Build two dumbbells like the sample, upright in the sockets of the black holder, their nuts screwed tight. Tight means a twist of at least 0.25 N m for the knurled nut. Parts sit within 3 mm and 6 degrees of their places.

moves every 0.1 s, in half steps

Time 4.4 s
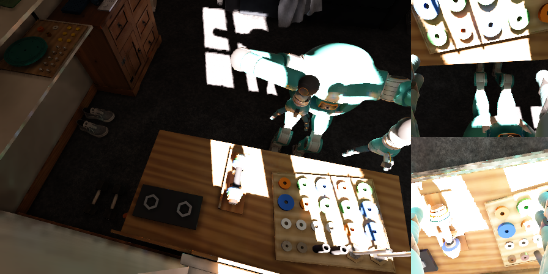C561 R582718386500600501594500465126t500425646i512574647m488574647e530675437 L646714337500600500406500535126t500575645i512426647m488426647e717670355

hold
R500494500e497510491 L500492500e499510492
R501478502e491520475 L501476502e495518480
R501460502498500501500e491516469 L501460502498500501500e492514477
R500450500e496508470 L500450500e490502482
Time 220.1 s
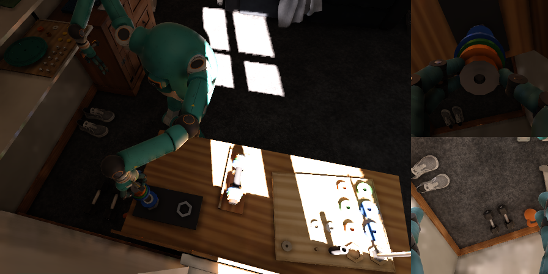C561 R329747511500600501582500442126t500425646i512574647m488574647e356662575 L420725318500600500443500418036t500529645i512476646m488474647e473687365

L500500500500468500500t500503500i500496500m500497500
L500500500500438500500t500503500i500496500m500496500
L500500500500410500500t500502500e503496501
L500500500500398500500i500497500m500497500
L500498500498396501500
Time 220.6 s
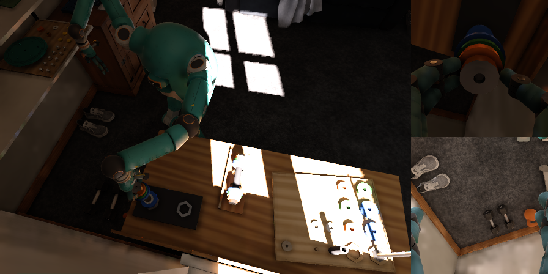C561 R329747511500600501582500442126t500425646i512574647m488574647e356662575 L420725318500600500512500401044t500532645i512471646m488470647e473687365

L500502500499396498500i500498500
L500500500500396500500
L500500500498396501500
L500500500497396499500e503496501
L500498500500394500500
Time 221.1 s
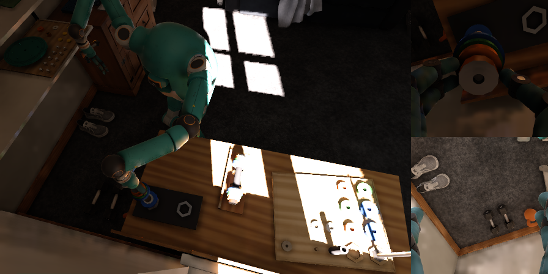C561 R329747511500600500582500442126t500425646i512574647m488574647e356662575 L420725318500600499589500455045t500532645i512470646m488469647e474688365

L500498500500396500500
L500502500500396500500
L500500500500396500500
L500500500500396500500e500498500
L500502500497396499500
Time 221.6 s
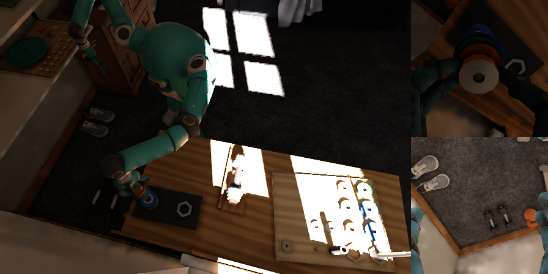C561 R329747511501600501582500442126t500425646i512574647m488574647e356662575 L420725318500600500587500550045t500532645i512470646m488469647e473688365

L500500500497396499500
L500498500500396500500
L500500500500396500500
L500500500500394500500e500496500
L498500501498394501500
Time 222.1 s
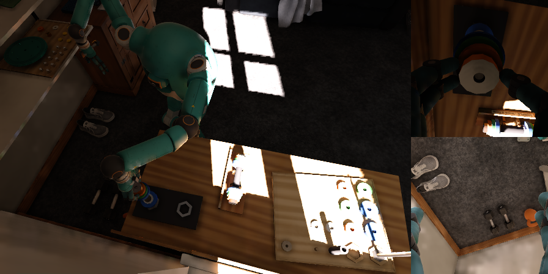C561 R329747511501600501582500442126t500425646i512574647m488574647e356662575 L420725318501600500506500600045t500532645i512470646m488469647e473688365

L500500500497396499500
L500500500500398500500
L500500500500396500500
L500500500499396498500
L500500500499396498500e499496503
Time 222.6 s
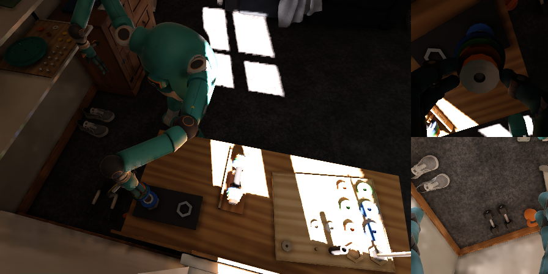C561 R329747511500600501582500442126t500425646i512574647m488574647e356662575 L419725318501600501421500561045t500532645i512470646m488469647e472689365

L500500500497396499500
L502500499498394501500
L500502500500396500500
L500500500500402500500
L500500500500438500500
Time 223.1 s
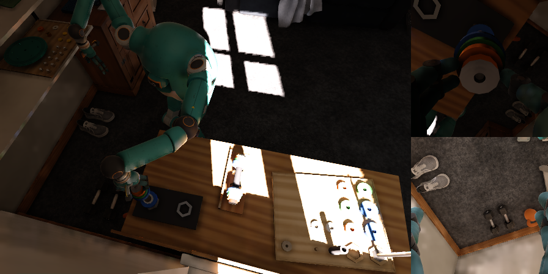C561 R329747511501600501582500442126t500425646i512574647m488574647e356662575 L419725318500600501404500473045t500532645i512470646m488469647e472690365

hold
hold
hold
L498498501500502500500t500495500i500504500m500505500
L498498501500508500500
L498500501500518500500t500495500i500504500m500505500
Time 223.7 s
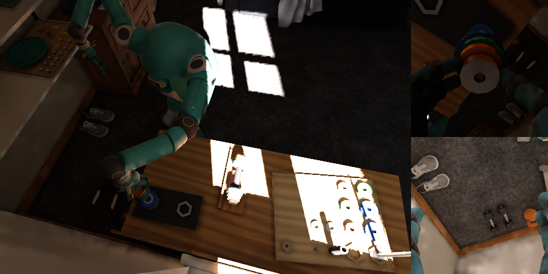C561 R329747511500600501582500442126t500425646i512574647m488574647e356662575 L419725318500600501404501472039t500529645i512472646m488472647e472690365

L500502500500532500500t500498499i500501500m500502499
L500500500500562500500t500492498i500505499m500506498e504492501
L500500500501590502500t500484494i500511497m500512496
L500500500501602502500t500480493i500514496m500515496
L502498499501604502500
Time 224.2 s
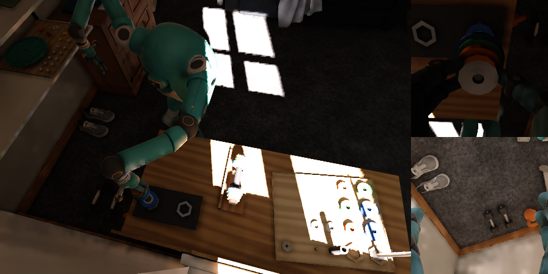C561 R329747511500600501582500442126t500425646i512574647m488574647e356662575 L419725318500600501406500535033t500526644i512475646m488475646e472689365

L502498499501604502500t500480493i500514496m500516495
L502498499501604502500i500513497m500515496
L500498500501604502500t500481494i500512497
L500498500501604502500t500482494i500511497m500514496e505492502
L500498500501604502500t500482495m500513497
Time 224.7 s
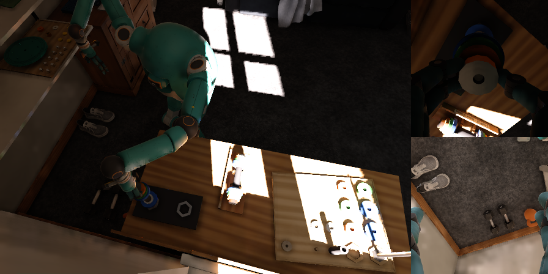C561 R329747511500600501582500442126t500425646i512574647m488574647e356662575 L419725318500600501477499597033t500526645i512476646m488475646e472689365

L500498500501604502500t500483495i500510497m500512497
L500498500503606501500t500484495
L500500500503606501500t500485496i500508498m500510498
L500500500501604502500t500487496i500507498m500509498
L500500500501604502500t500488496i500506498
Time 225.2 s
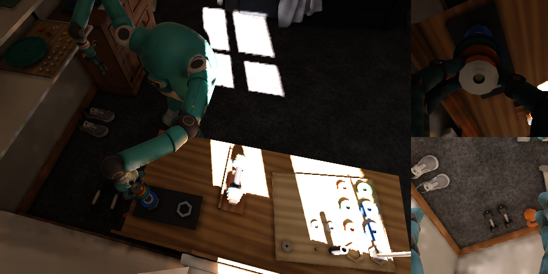C561 R329747511500600501582500442126t500425646i512574647m488574647e356662575 L419725318500600501561499579034t500527645i512476646m488475646e473689365

L499500498501604502500t500489497i500505499m500508498e498492501
L499500498501606502500m500507498
L500500500501604502500
L498500501500604500500
L498500501500604500500
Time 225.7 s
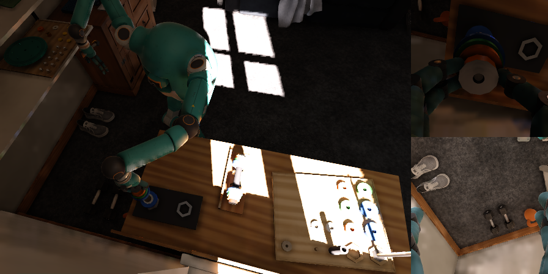C561 R329747511500600501582500442126t500425646i512574647m488574647e356662575 L420725318500600501599500483034t500527645i512475646m488475646e473688365

L498500501503606501500
L498500501503606501500
L498500501501604502500e497492499
L498500501501606502500
L498500501501606502500
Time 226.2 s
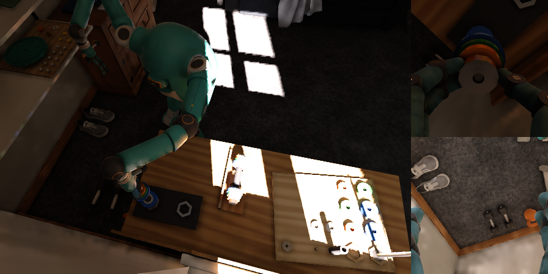C561 R329747511500600501582500442126t500425646i512574647m488574647e356662575 L420725318500600501540501408034t500527645i512475646m488475646e472688365

L498500501501604502500
L499500503500604500500
L499500503500604500500
L499500503501598502500e504494499
L499500503503562501500
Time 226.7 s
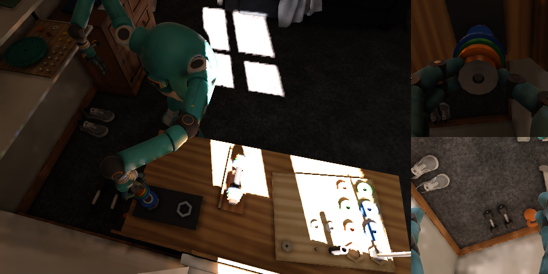C561 R329747511500600501582500442126t500425646i512574647m488574647e356662575 L419725318501600501455501411034t500527645i512475646m488475646e473687365

Lt500490497
Lm500507499
L500498500500500500500
Li500506498
hold
hold
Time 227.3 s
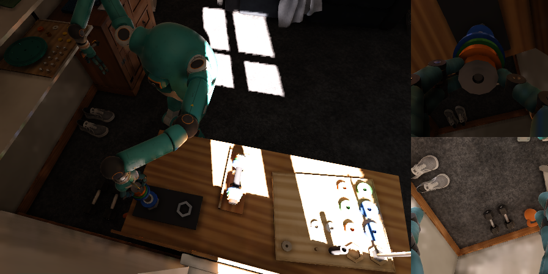C561 R329747511500600501582500442126t500425646i512574647m488574647e356662575 L419725318500600501439501420034t500526645i512475646m488474647e472687365

L501500502500496500500t500493498i500504499m500506499
L501500502499492498500t500498500i500501500m500502500
L501500502499482498500t500501500i500499500m500499500
L499500503500468500500t500502500i500498500m500498500
L500500500500438500500t500503500i500496500m500496500
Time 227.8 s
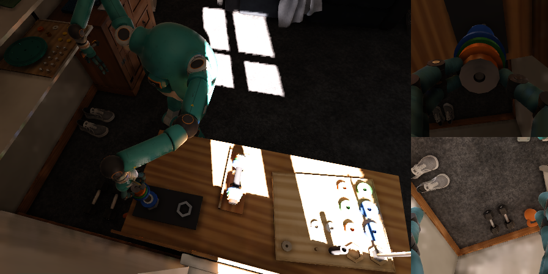C561 R329747511500600501582500442126t500425646i512574647m488574647e356662575 L419725318501600501451501413038t500529645i512474646m488473647e472687365

L502500499499410498500i500496500m500496500
L500500500499398498500
L500500500499396498500t500501500
L500500500499394498500t500501500e498496501
L500500500499396498500
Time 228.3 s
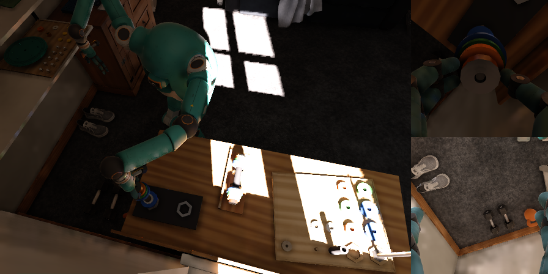C561 R329747511500600501582500442126t500425646i512574647m488574647e356662575 L419725318501600501549501413044t500531646i512470646m488470647e472688365

L500500500499396498500i500499500
L500502500499396498500
L500500500497394499500
L500500500497396499500e506498500
L502500499500396500500
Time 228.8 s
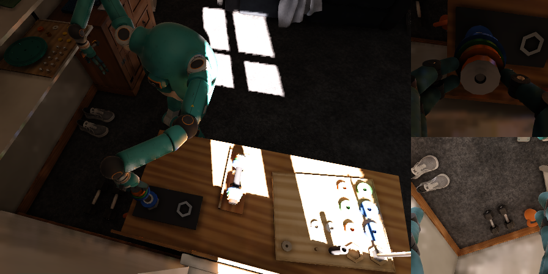C561 R329747511501600501582500442126t500425646i512574647m488574647e356662575 L419725318500600501600500493045t500532646i512469646m488469647e472688365

L502498499500394500500
L500500500499394498500
L498500501499396498500
L498500501499396498500e498498501
L500500500499394498500
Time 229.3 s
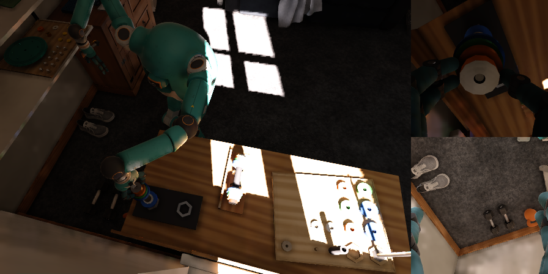C561 R329747511500600500582500442126t500425646i512574647m488574647e356662575 L419725318500600501560499580045t500532646i512469646m488469647e472689365

L500500500499396498500
L500502500499396498500
L502500499497394499500e506498498
L500500500497394499500
L500498500499396498500
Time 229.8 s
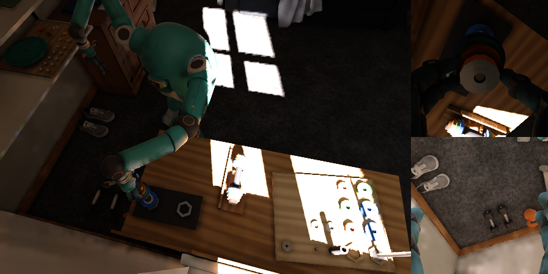C561 R329747511500600501582500442126t500425646i512574647m488574647e356662575 L419725318500600501466499594045t500532646i512469646m488469647e472689365

L498500501500396500500
L500502500497396499500
L502500499499396498500e500498500
L500500500499396498500
L500500500499396498500
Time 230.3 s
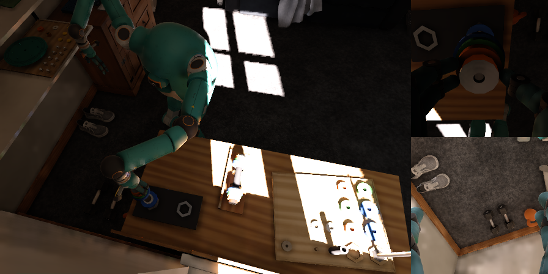C561 R329747511500600501582500442126t500425646i512574647m488574647e356662575 L419725318500600501403500524045t500532646i512469646m488469647e472689365

L500500500499396498500
L500500500499402498500
L500500500500440500500
L500500500500480500500
hold
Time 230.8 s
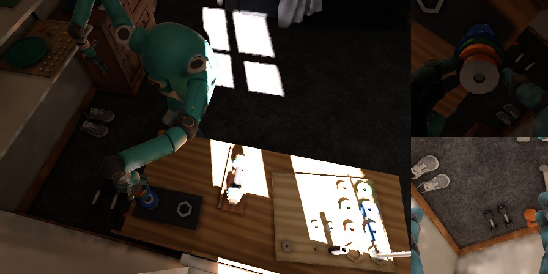C561 R329747511500600501582500442126t500425646i512574647m488574647e356662575 L419725318500600501405501468045t500532646i512469646m488469647e471690365

hold
L500500500498502501500t500496500i500504500m500505500
L500500500498508501500t500495500
L502500499500518500500t500495500i500505500e502494499
L500500500502532499500t500497499i500501500m500502499
L500500500503562501500t500490497i500506499m500508498
